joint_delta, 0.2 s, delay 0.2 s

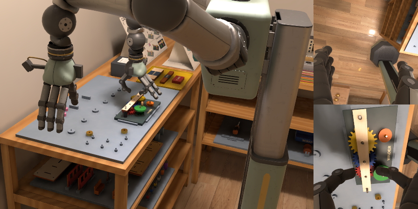R joints 99 56 -118 119 -69 -4 -22, 427 -283 93, -2 1 -100, -99 13 2, 36, tips 0 -28 129, 23 103 129, 0 26 131, -23 103 129. L joints 151 59 -142 114 -83 26 -137, 447 392 326, 0 0 -100, 0 -100 0, 126, tips 0 76 145, 23 -74 147, 0 -74 147, -23 -74 147. Torso joints 794. Base. Camera 48 1259 806, 16 -89 -43, -98 -21 6

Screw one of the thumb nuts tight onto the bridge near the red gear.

R514503509509483513507501t500500500i500500500m500500500r500499501 B500500500
